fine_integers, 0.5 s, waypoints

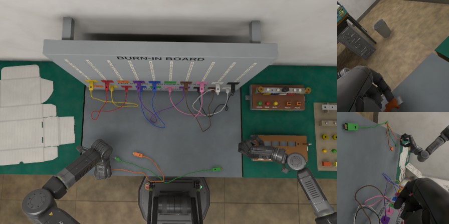R 411 -293 163, 73 34 -59, -43 90 0, 16, tips 17 25 106, 17 69 108, 7 44 74, -10 40 66, -21 39 60. L 256 371 12, 0 0 -100, 98 -19 0, 5, tips 18 -33 107, 18 -59 108, 6 -45 62, -10 -43 56, -22 -42 51. Base. Camera 383 61 1275, 13 -1 -99, 1 -100 1
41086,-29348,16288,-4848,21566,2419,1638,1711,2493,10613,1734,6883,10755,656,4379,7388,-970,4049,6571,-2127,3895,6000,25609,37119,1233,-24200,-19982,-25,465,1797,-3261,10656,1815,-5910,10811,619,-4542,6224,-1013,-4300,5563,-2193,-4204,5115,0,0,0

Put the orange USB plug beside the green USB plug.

41091,-29353,16287,-4839,21558,2431,1644,1706,2489,10613,1737,6878,10759,656,4379,7355,-973,4049,6533,-2057,3881,6071,25646,37695,-134,-24109,-20069,-58,0,1857,-4241,10185,2057,-4835,10244,621,-4545,6215,-1025,-4331,5538,-2132,-4127,5136,3,-1,1
